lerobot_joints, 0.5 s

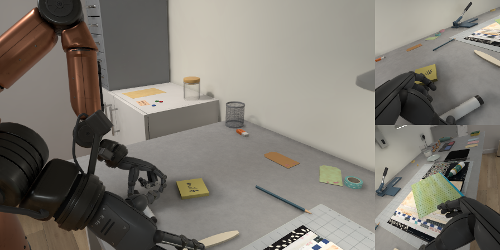R joints -27 27 -20 126 9 -21 70, 535 -59 192, 48 73 -48, 66 -66 -36, 81, tips 13 -10 103, 18 89 104, 3 90 105, -11 90 102. L joints 25 34 6 141 1 -45 14, 434 220 33, 30 -42 -86, -81 -58 0, 36, tips 13 -5 97, 13 -71 95, 5 -37 62, -9 -34 55. Torso joints 23. Camera 583 -371 454, -8 93 -36, 100 8 -1
{"right_j1.pos": -27.1, "right_j2.pos": 26.8, "right_j3.pos": -20.0, "right_j4.pos": 126.0, "right_j5.pos": 8.7, "right_j6.pos": -21.3, "right_j7.pos": 70.4, "right_grip.pos": 100, "right_thumb_x.pos": 12.5, "right_thumb_y.pos": -10.3, "right_thumb_z.pos": 103.3, "right_index_x.pos": 17.8, "right_index_y.pos": 89.0, "right_index_z.pos": 104.3, "right_middle_x.pos": 3.3, "right_middle_y.pos": 89.6, "right_middle_z.pos": 105.3, "right_ring_x.pos": -10.6, "right_ring_y.pos": 89.9, "right_ring_z.pos": 102.2, "left_j1.pos": 25.4, "left_j2.pos": 33.8, "left_j3.pos": 5.8, "left_j4.pos": 140.8, "left_j5.pos": 1.0, "left_j6.pos": -44.9, "left_j7.pos": 14.1, "left_grip.pos": 45, "left_thumb_x.pos": 13.2, "left_thumb_y.pos": -5.3, "left_thumb_z.pos": 96.7, "left_index_x.pos": 12.7, "left_index_y.pos": -71.1, "left_index_z.pos": 94.9, "left_middle_x.pos": 4.7, "left_middle_y.pos": -36.8, "left_middle_z.pos": 61.9, "left_ring_x.pos": -8.6, "left_ring_y.pos": -33.5, "left_ring_z.pos": 55.3, "t1.pos": 22.8}

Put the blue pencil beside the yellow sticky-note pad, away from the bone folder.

{"right_j1.pos": -27.1, "right_j2.pos": 26.8, "right_j3.pos": -20.0, "right_j4.pos": 126.0, "right_j5.pos": 8.7, "right_j6.pos": -21.3, "right_j7.pos": 70.4, "right_grip.pos": 100, "right_thumb_x.pos": 12.5, "right_thumb_y.pos": -10.3, "right_thumb_z.pos": 103.3, "right_index_x.pos": 17.8, "right_index_y.pos": 89.0, "right_index_z.pos": 104.3, "right_middle_x.pos": 3.3, "right_middle_y.pos": 89.6, "right_middle_z.pos": 105.3, "right_ring_x.pos": -10.6, "right_ring_y.pos": 89.9, "right_ring_z.pos": 102.2, "left_j1.pos": 15.0, "left_j2.pos": 35.4, "left_j3.pos": 1.6, "left_j4.pos": 119.4, "left_j5.pos": 16.1, "left_j6.pos": -26.3, "left_j7.pos": 7.9, "left_grip.pos": 19, "left_thumb_x.pos": 13.2, "left_thumb_y.pos": -18.2, "left_thumb_z.pos": 90.1, "left_index_x.pos": 14.2, "left_index_y.pos": -57.2, "left_index_z.pos": 90.2, "left_middle_x.pos": 4.7, "left_middle_y.pos": -37.1, "left_middle_z.pos": 61.8, "left_ring_x.pos": -8.6, "left_ring_y.pos": -33.5, "left_ring_z.pos": 55.4, "t1.pos": 22.8}
